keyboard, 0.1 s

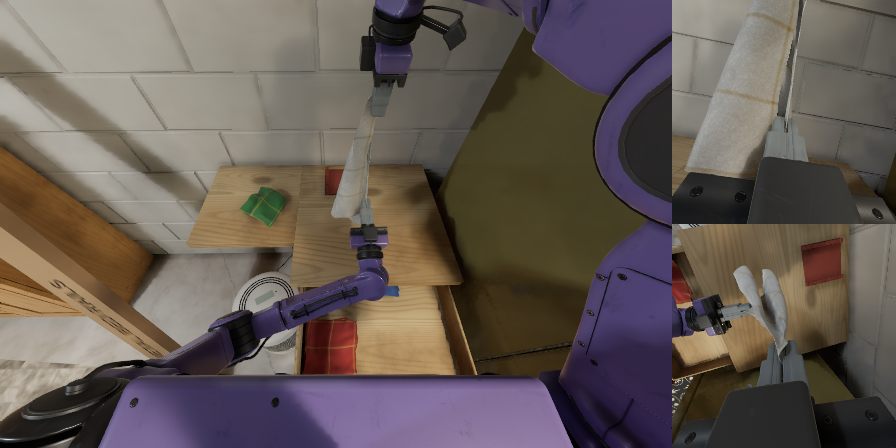R 84 227 449, -1 98 21, 0 -21 98, 6. L 82 476 409, -4 -31 95, 100 -1 4, 2. Base. Head 0 54. Camera 1530, 0 81 58, 100 0 0

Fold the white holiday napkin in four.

R> x2 L> x2
